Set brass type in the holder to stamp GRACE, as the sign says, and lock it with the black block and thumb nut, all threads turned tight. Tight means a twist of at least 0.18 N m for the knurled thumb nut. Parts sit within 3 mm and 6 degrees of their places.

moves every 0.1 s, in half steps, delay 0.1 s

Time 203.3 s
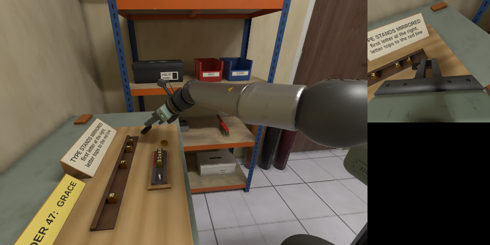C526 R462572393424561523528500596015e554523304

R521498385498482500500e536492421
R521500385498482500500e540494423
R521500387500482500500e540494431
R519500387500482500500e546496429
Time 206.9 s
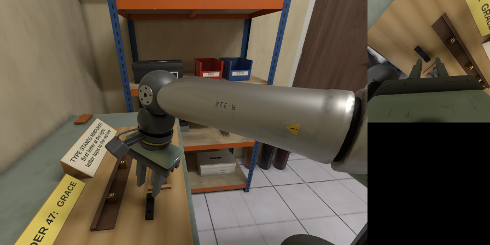C526 R477577321483599498410486542036e568521278

R502510498509424478500e477512537
R500518500504446484500
R500516500502470490500
R500508500500488496500
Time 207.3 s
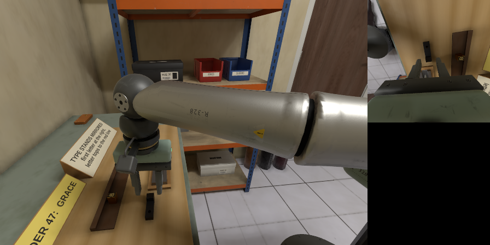C526 R477580321499600500400499492039e562523287

hold
hold
hold
R500510500
R500520498
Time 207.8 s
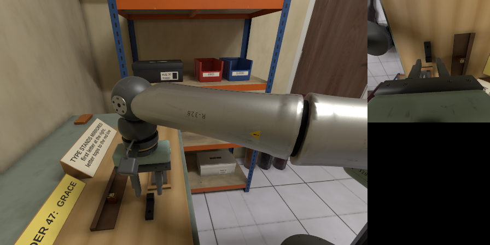C526 R477581321500600500401500489039e561523288

R500522498
R500516500
R500512500
R500508500
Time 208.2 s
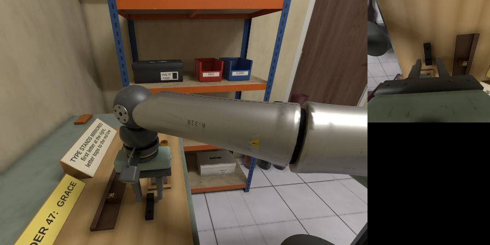C526 R477585320500600500401500489039e561525287

hold
hold
R500500500500500500470
hold
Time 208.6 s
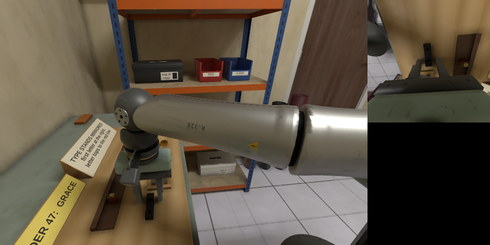C526 R477586320500600500401500490039e561526287

hold
hold
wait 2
R500488502
R500466504
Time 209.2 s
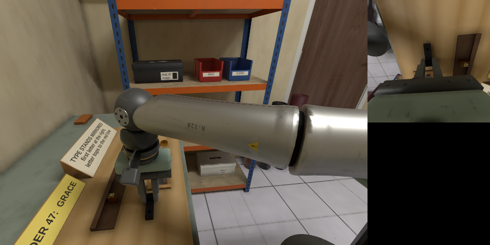C526 R477586320500600500401500490017e561526287

R503454522
R506454550
R508470578
R509486596e479496541
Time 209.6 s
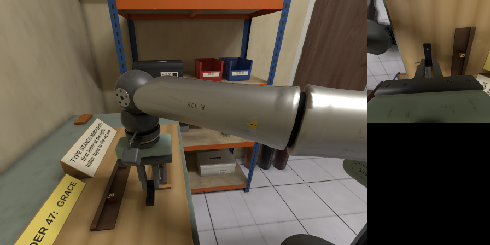C526 R478578326500600500401500489017e561521289

R509502590
R506510564
R503508534
R502504514
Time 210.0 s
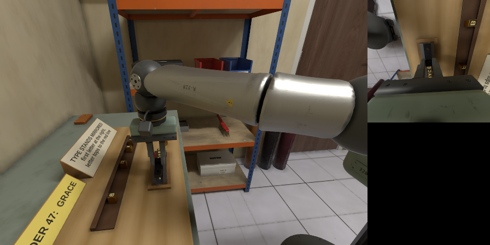C526 R480577344500600499401500489017e557521297

hold
hold
hold
R500502500
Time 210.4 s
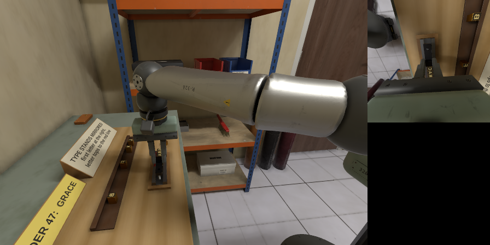C526 R480577346500600500401500489017e557521298

R498506500
R498510500
R500510500
R500510500
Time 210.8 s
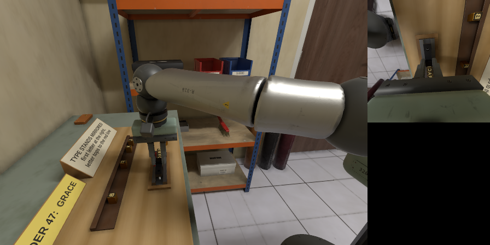C526 R480579346500600500401500490017e557522298

R500510500
R500512500
R500512500
R500510498
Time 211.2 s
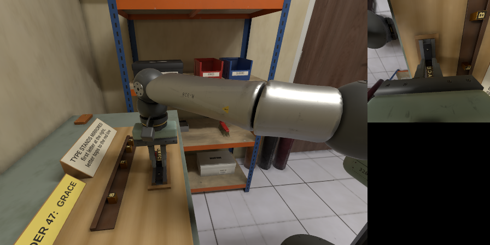C526 R480582346500600500401500490017e556523298

R500508500
R500506500
R500504500
hold
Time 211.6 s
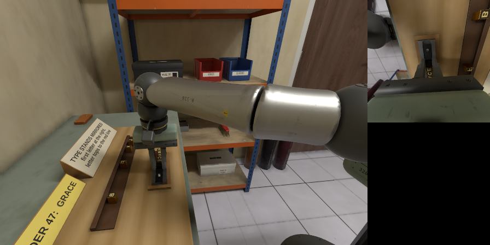C526 R480583346500600500401500490017e556524298

hold
hold
R500500500500502502512
hold
R500498500500500500500
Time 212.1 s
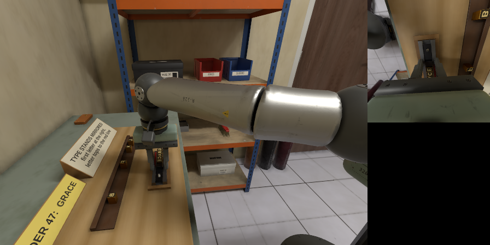C526 R480584346499600500400499490029e557524298

hold
R500490500
R500474500
R500468508500496500500
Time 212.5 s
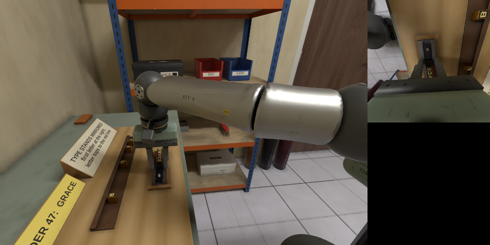C526 R480582346500600500400500490029e557523298

R501474524500492500500
R501482548500486500506e489500530
R498488574500478500500e482502551
R497496594500474500508
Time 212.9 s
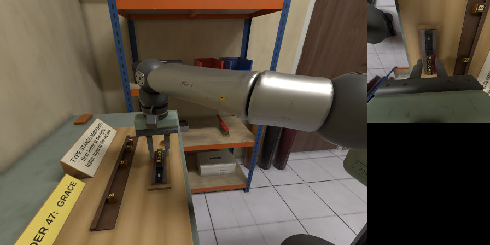C526 R480576353500600500402500482035e555521301

R499498604500470500500
R499504602500470500504
R497512592500472500500
R498518570502478500500
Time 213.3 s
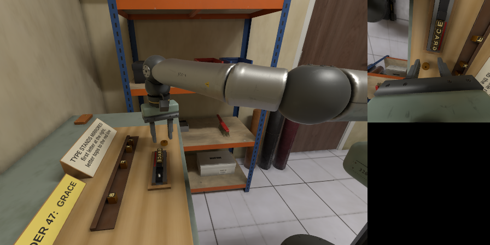C526 R479577375500600500408500461045e551520318

R499524542502488500500
R499522518500494500500
hold
hold
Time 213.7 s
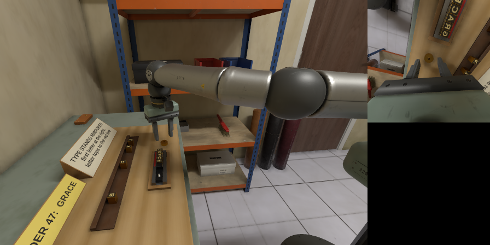C526 R479581384500600500412500452045e550523327

hold
hold
R500512500
R500524500
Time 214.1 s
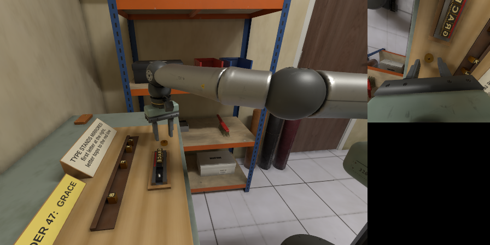C526 R479581384500600500412500452045e550523327

R500526500
R498520500
R498514500
R500508500500500500465
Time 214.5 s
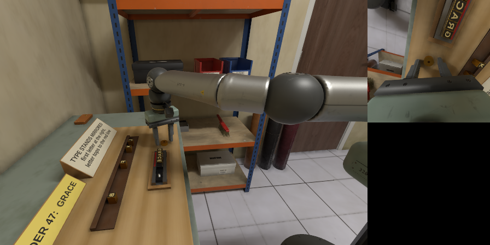C526 R479587384500600500412500452045e550525327

hold
R500502500
hold
R500498500
R500482500
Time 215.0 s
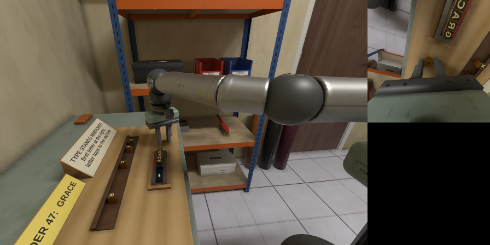C526 R479587384500600500412500452027e550526327

R500462494e504488490
R501454472500494502500
R502458446500486500500
R502470418500480500500
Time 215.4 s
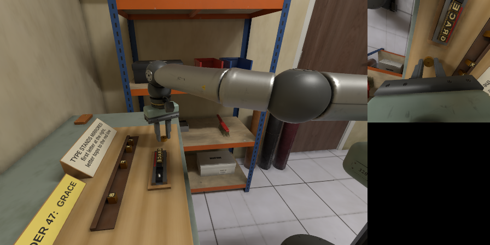C526 R479579379499600500414499449027e550523325

R503486400500476500500
R503494394500474498500
R505498402500476498500e524464433
R505504406500476500500e530420449
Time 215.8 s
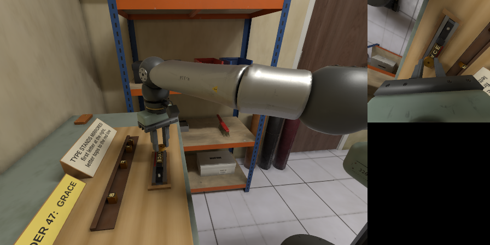C526 R480576358500600500424500435027e554519308

R503504404500476500500e533412463
R502508422500482500500e525440477
R501512450500488500500e512472486
R501510476500494500500e504490494
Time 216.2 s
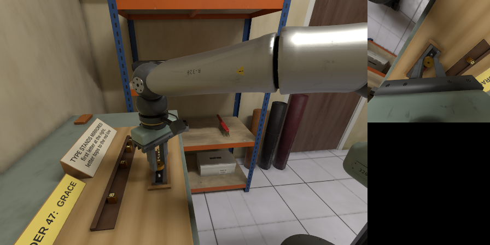C526 R481578340500600500435500424027e560504299

hold
R500500498
R500498500500500500500
R500500500
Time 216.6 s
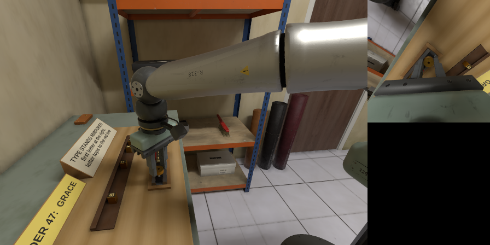C526 R481579338500600500436500423027e560503298

R500504502
R500510502
R500512502
R500510502
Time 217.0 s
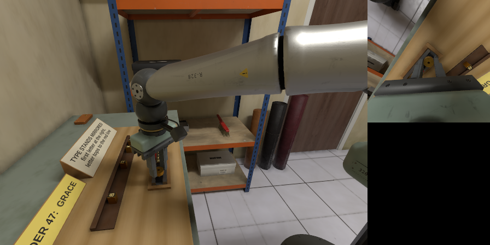C526 R481580338500600500437500423027e560503298

R500508500
R500506500
R500502500500524500500
R500504500500560500500
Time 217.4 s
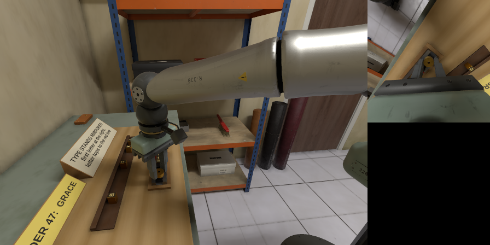C526 R481582338500600500435500424027e560504298

R500504500500588500500
R500504500500606500500
R500504500500616500500
R500504500500618500500
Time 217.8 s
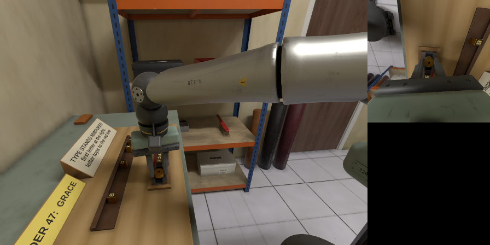C526 R481582338500600500401500484027e560506297

R500504500500618500500
R500504500500618500500e498522492
R500504500500618500500
R500504500500618500500
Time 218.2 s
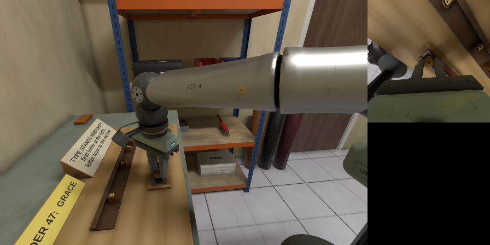C526 R481582338500600500425500566027e560510296

R500504500500618500500
R500504500500618500500e500520492
R500504500500618500500
R500504500500618500500
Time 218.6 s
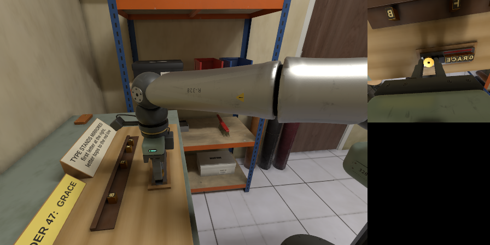C526 R481582338500600500505500600027e559513294

R500504500500618500500
R500504500500618500500
R500504500500618500500e500514496
R500504500500616500500
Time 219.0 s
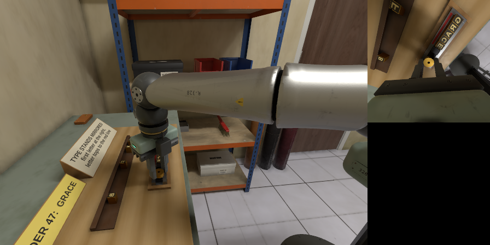C526 R481582338500600500581500559027e559515294

R500504500500618500500
R500504500500618500500
R500504500500612500500e500516496
R500504500500606500500
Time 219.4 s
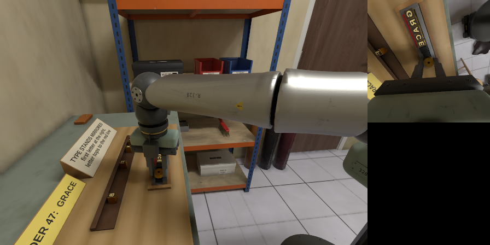C526 R481582338500600500597500476027e559517293

R500504500500574500500
R500504500500532500500
hold
hold
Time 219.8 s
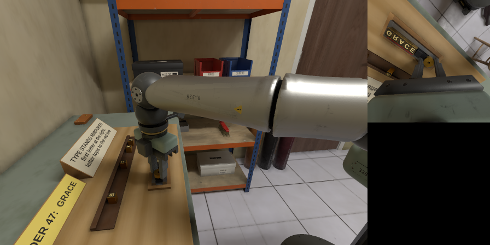C526 R481582338500600500578500437027e559519293

R500500500
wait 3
R500502500500500500510
R500502500500492500505
R500502500500452500500
R500498500500412500500
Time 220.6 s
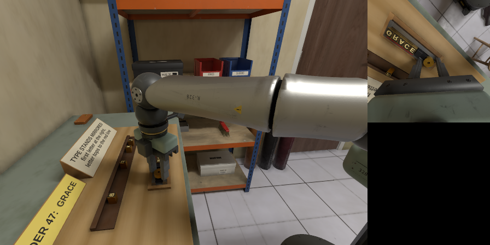C526 R481582338500600500579500439032e559519293

R500496500500392500500
R500494500500386500500e502492500
R500492500500384500500
R500492500500384502500
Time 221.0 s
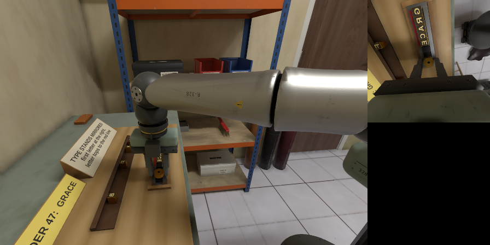C526 R481581338500600500599500511032e559516294

R500494500500384502500
R500498500500384500500e502490502
R498500500500384500500
R500500502500384500500
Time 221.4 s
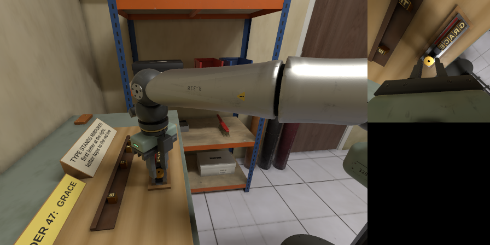C526 R481580338500600500554500584032e560513294

R500500500500384500500
R500500500500384500500e502492502
R500502500500384500500
R500506500500384500500
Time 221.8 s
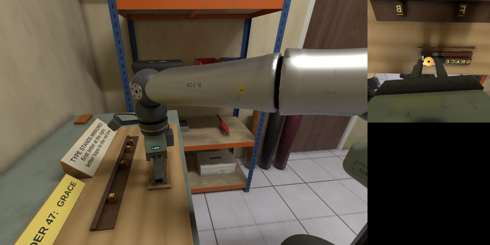C526 R480580338500600500469500595032e560511295

R500506500500384500500
R500506500500384500500
R500506500500384500500e500490506
R500504500500384500500
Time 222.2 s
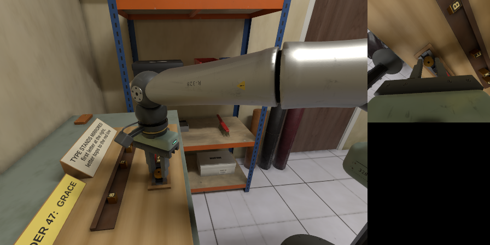C526 R480581338500600500407500536032e560508297

R500502500500394500500
R502500500500410500491
R500500500500446500500
R500500500500482500479
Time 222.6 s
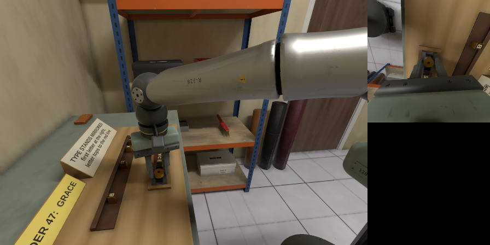C526 R481582338500600500409500458031e560505298

R500500500500508500500
R500500500500530500500e498512494
R500500500500566500500
R500500500500600500500
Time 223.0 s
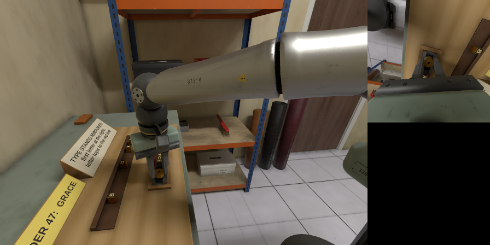C526 R481582338500600500408500460025e560505298

R500500500500614500500
R500500500500616500500
R500500500500616500500
R500500500500616500500e498520492
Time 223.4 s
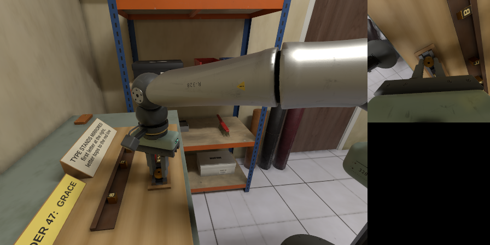C526 R481582338500600500408500540025e560508296

R500500500500616500500
R500500500500616500500
R498500500500616500500
R498500500500618500500
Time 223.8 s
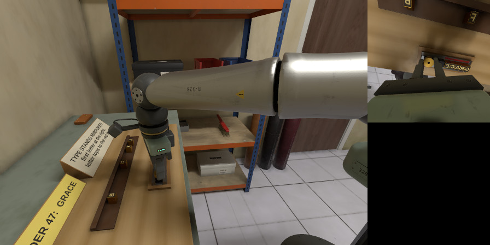C526 R481582338500600500473500596025e559512295

R500500500500616500500e500516494
R500500500500616500500
R500500500500616500500
R500500500500618500500
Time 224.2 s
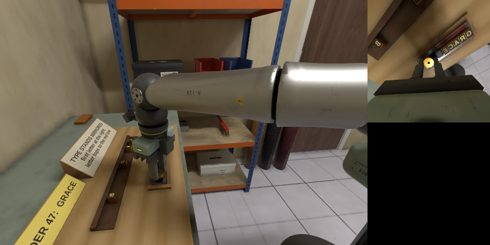C526 R481582338500600500557500582025e559515294

R500500500500618500500e500514496
R500500500500616500500
R500500500500616500500
R500500500500612500500
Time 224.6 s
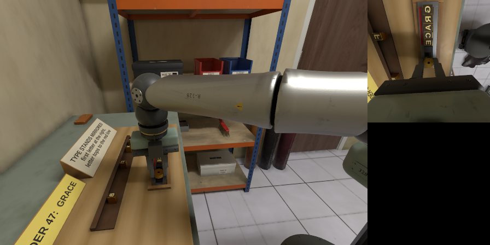C526 R480582338500600500600500506025e559517293

R500500500500592500500
R500500500500566500500
R500500500500536500500e500508498
R500500500500512500500
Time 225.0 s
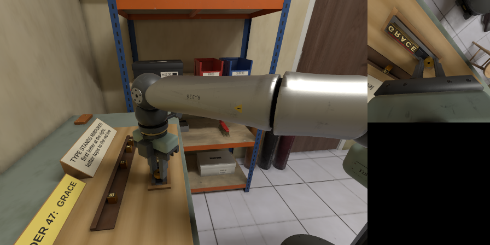C526 R480582338500600500581500441025e559518293

hold
hold
R502500500500498500510
R502500500500490500507
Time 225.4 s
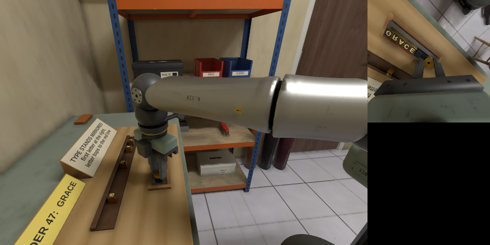C526 R480582338500600500578500437025e559519293

R500500500500456500500
R500498500500416500500
R500496500500394500500
R500492500500386500500e500492502
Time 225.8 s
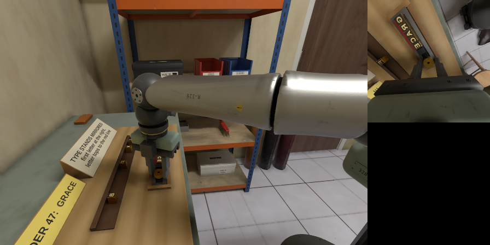C526 R481582338500600500597500476032e559517293

R500492500500384500500e502492500
R500492500500384500500e502486502
R500494500500384500500e502488502
R500498502500384500500
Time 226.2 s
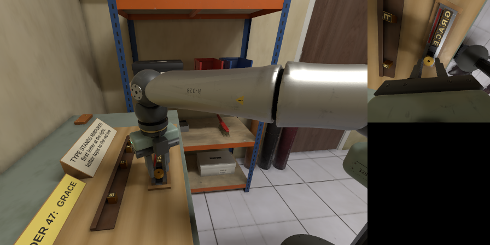C526 R481580338500600500580500560032e559515294

R500500500500384500500
R500498500500384500500
R500500500500382500500
R500500502500384500500e500494502
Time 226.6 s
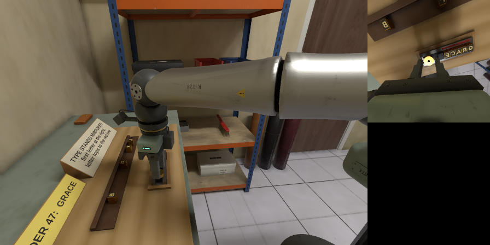C526 R481580338500600500503500600032e560512295

R500502500500384500500
R500506500500384500500
R500506502500384500500
R500508500500384500500
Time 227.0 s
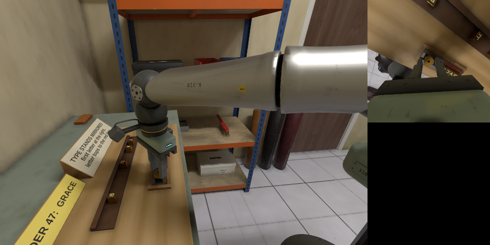C526 R481581338500600500425500566032e560510295

R500506498500384500500
R500504500500382500500e500490506
R500502500500382500500
R500502500500386500500
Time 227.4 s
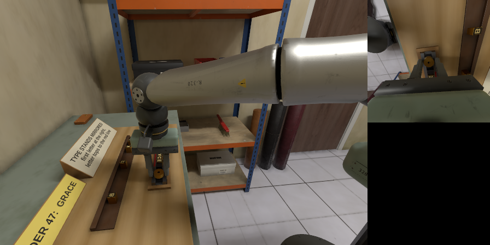C526 R481582338500600500402500482032e560507297

R500500500500402500500
R500500500500422498491
R500498500500454500500
R500500500500488500490
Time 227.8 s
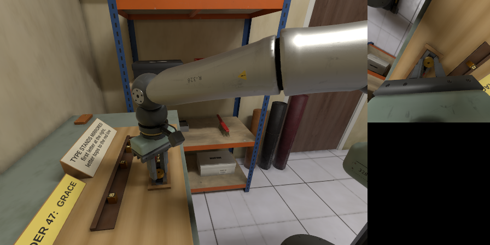C526 R481582338500600500434500425026e560503299

R500500500500534500490
R500500500500572500490e498518490
R500500500500598500500
R500500500500610500500
